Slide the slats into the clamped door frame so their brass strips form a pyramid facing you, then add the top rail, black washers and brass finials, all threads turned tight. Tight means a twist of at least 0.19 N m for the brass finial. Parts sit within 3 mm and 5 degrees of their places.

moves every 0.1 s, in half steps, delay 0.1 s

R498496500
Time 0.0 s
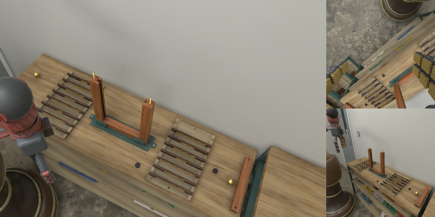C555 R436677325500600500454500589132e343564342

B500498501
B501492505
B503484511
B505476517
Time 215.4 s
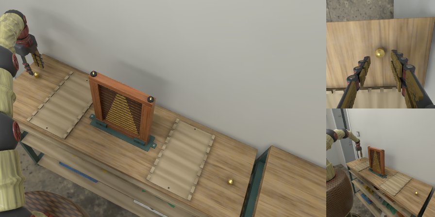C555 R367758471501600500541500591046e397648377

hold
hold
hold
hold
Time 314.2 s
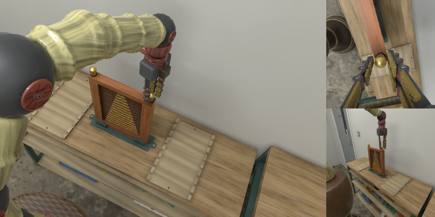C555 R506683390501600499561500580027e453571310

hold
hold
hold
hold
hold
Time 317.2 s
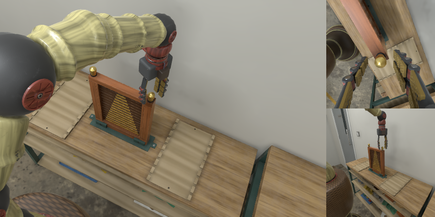C555 R506683390500600499576500565058e453571310

hold
R500496496500498500500
R500496496500496500500
hold
R498496498
hold
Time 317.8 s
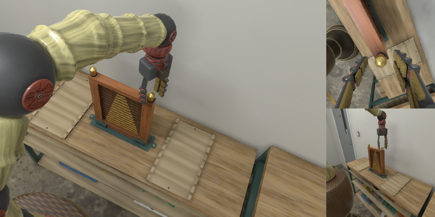C555 R506683390500600499575501566058e453571310

hold
R500498498
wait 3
R500496498500498500460
R500496498500498500460
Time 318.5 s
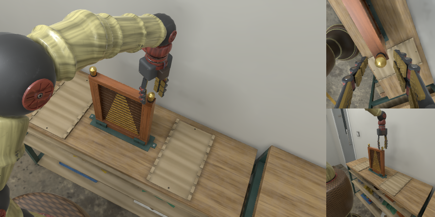C555 R506683390500600499575501566058e453571310

R498496498500500500460
hold
hold
R500498496502500500460
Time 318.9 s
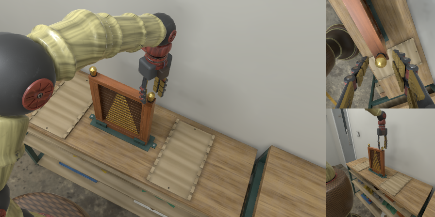C555 R506683390500600499575501567050e453571310

R500498496502500500460
R500498496500500500462
R500496498
hold
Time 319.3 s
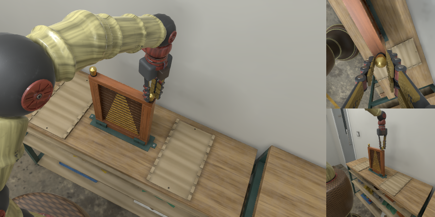C555 R506683390500600499575500567024e453571310

hold
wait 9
R500496498500504500500
R500496498500512500500
R500496498500520500500
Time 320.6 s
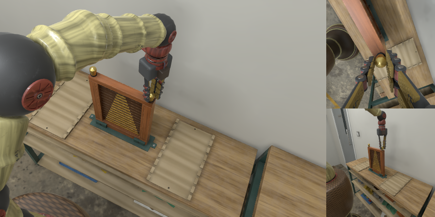C555 R506683390500600499575500566024e453571310

R500498498500500500500
hold
hold
hold
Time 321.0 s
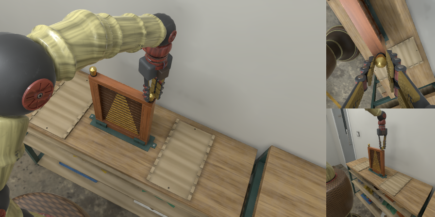C555 R506683390500600499577501564024e453571310

hold
R500498498500498500534
hold
hold
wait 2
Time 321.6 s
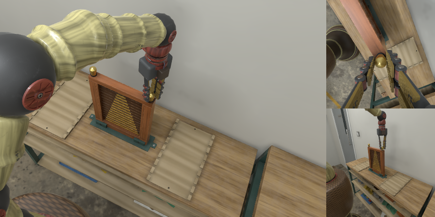C555 R506683390500600499576501565028e453571310

R500496496
hold
hold
hold
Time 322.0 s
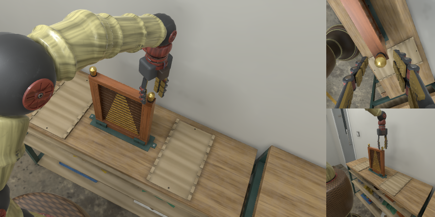C555 R506683390500600499576501565058e453571310

hold
R498476498
R498452494
R493426482
R484422463500500500540
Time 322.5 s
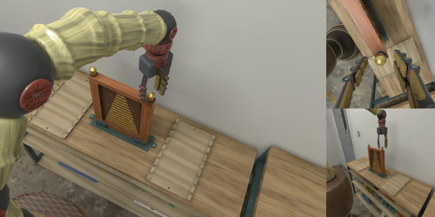C555 R506679390500600499576501565058e452570308

R471436436500500500540
R462462412500500500540
R457480400500500500540
R457482400500500500540
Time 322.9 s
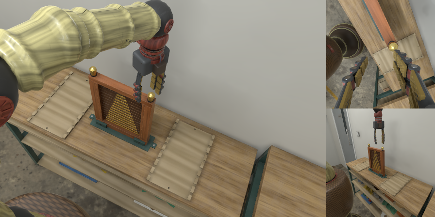C555 R501667378501600500576500565058e445565296

R459482406498500502540
R462484414498500502540
R471488433498500502540
R480490451498500502540
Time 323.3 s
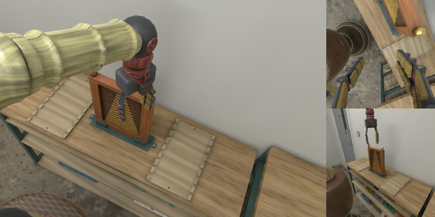C555 R492664360501600500576499565075e433562279

R491494474498500502540
R496496490498500500539
R500498498
hold
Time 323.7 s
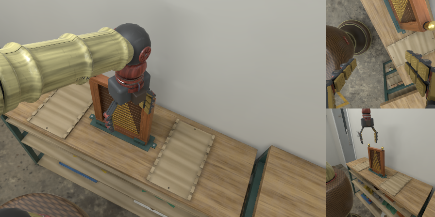C555 R490663353500600499576500565110e430562274

hold
hold
hold
hold
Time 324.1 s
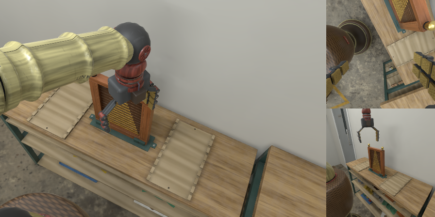C555 R490663353500600499576500565132e430562274

hold
hold
hold
hold
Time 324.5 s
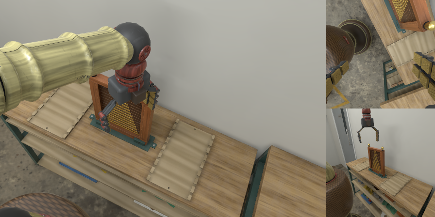C555 R490663353500600499576500565132e430562275

hold
hold
hold
hold
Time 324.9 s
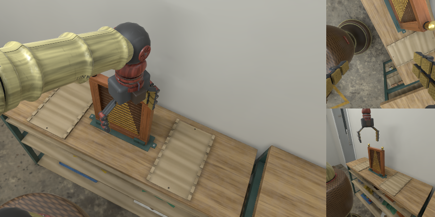C555 R490663353500600499576500565132e430562274

done
